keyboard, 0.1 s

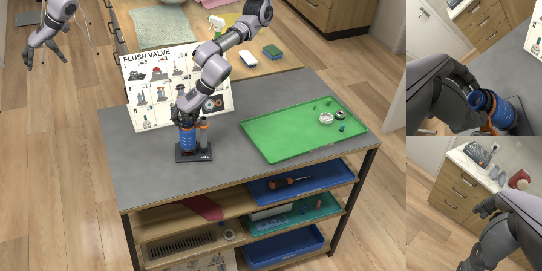R -546 757 1179, 0 100 0, -95 0 -32, 96, tips 15 -12 123, 26 105 124, 5 106 125, -16 106 122, -40 102 103. L -56 904 1041, 1 100 -1, 95 0 33, 36, tips 15 -23 124, 23 -75 125, 5 -74 125, -11 -40 59, -27 -38 54. Base. Camera 1916, 0 68 73, 100 0 0

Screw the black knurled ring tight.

L> e11 x15 little 0 0 -1
